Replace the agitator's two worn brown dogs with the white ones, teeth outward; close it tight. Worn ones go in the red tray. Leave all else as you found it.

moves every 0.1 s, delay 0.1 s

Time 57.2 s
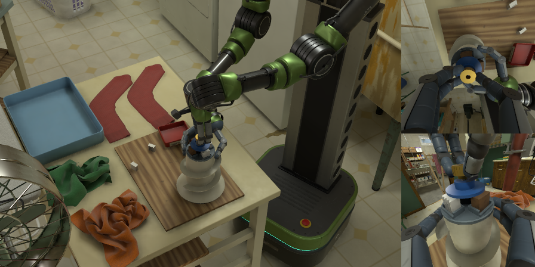C544 R498786531476517404403500524081t500450645i512548646m488549646e545747652 L498768529501600500473500596017t500520644i512484646m488485646e577716556

L501498501500436500500t500492497i500509497m500508497
L501498501500427500500t500491497i500510496
L500498501500425501500t500490497
L500498501500428502500
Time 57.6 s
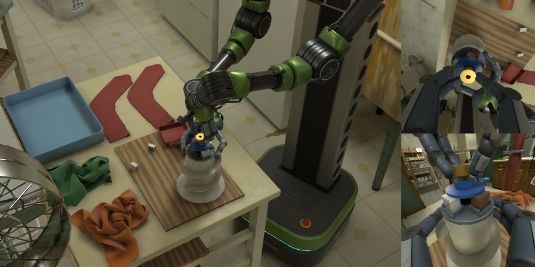C544 R498786531476517404403500524081t500450645i512548646m488549646e545747652 L498768529502600500426502567017t500520644i512485646m488486646e584724560

L500498501499438502500t500492498i500507498m500505499
L500498501499472502500t500497499i500502499m500502499
L501498501499511501500t500501500i500499500m500499500
L501499500500545500500t500502500i500498500m500498500
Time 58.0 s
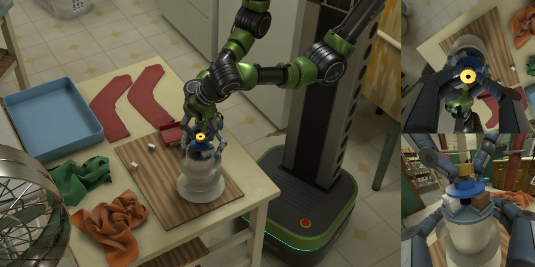C544 R498786531476517404403500524081t500450645i512548646m488549646e545747652 L498768529501600500400501507018t500520645i512484647m488485646e590730566

L501499500500564500500t500503500i500497500m500497500
L501499499501572501500
L500499500501575501500t500501501i500504500m500499501
L500498500502572501500t500496500i500505499m500503500
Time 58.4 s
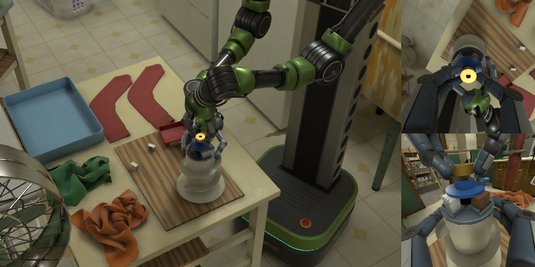C544 R498786531476517404403500524081t500450645i512548646m488549646e545747652 L498768529502600499419502558024t500523645i512481647m488483646e586726562

L500498501502562501500t500491497i500508497m500507498
L500498502502528501500t500496500i500501500m500503500
L500498501501489501500t500497499i500504499m500502499
L500498501500455500500t500494499i500508498m500505499
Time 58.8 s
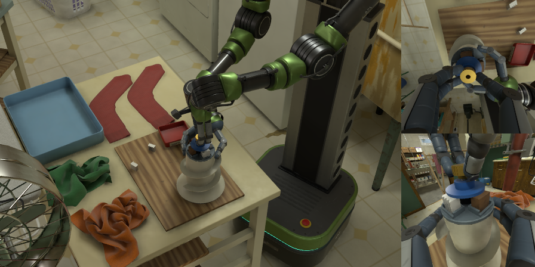C544 R498786531476517404403500524081t500450645i512548646m488549646e545747652 L498768529501600500472500596020t500521645i512483647m488484647e578716556

L501499500500436500500t500492497i500511496m500508497
L501499501500427500500i500508497
L501499501500425501500t500491497m500508497
L501498501500427502500t500490497i500508497m500509497
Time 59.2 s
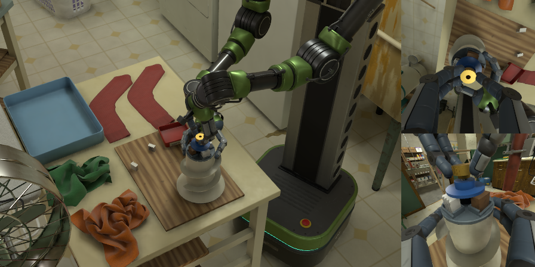C544 R498786531476517404403500524081t500450645i512548646m488549646e545747652 L498768529502600500426502567018t500520645i512486646m488484646e584724560

L500498501499437502500t500492498i500506498m500507498
L500498501499472502500t500497499i500502499m500502499
L500499501500511501500t500501500i500499500m500499500
L501499501500545501500t500502500i500498500m500497500
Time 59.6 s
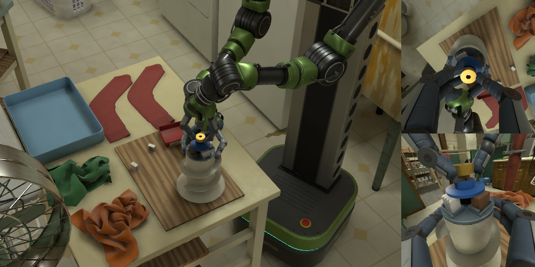C544 R498786531476517404403500524081t500450645i512548646m488549646e545747652 L498768529501600500400501507018t500521645i512485646m488484646e590730567

L501499500500563500500t500503500i500497500m500496500
L501499500500572501500m500497500
L500498500501575501500i500503500m500504500
L500498500501572501500t500496499i500504499m500504499
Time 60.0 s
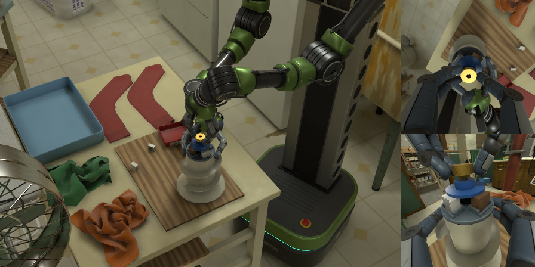C544 R498786531476517404403500524081t500450645i512548646m488549646e545747652 L498768529502600499419502558025t500524645i512482647m488481646e586726562

L500498501502562501500t500491498i500507498m500507498
L500498501502527501500t500487496i500509496m500508497
L500498501501489500500t500490497
L500499501500455500500t500490497i500512496m500508498
